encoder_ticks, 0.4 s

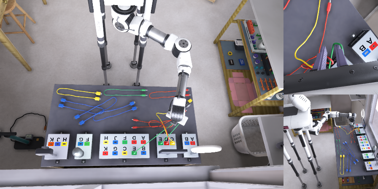R joints -63 91 95 80 -79 -95 18, 770 289 899, -9 25 -96, 58 80 15, 21. Torso joints 661. Base. Camera 1049 -52 1980, -38 13 -92, 8 99 10
1334,3078,3125,2953,1148,970,2258,21,661,0,0,2048

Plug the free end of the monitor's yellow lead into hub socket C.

1337,3079,3129,2950,1154,963,2249,22,661,0,0,2048
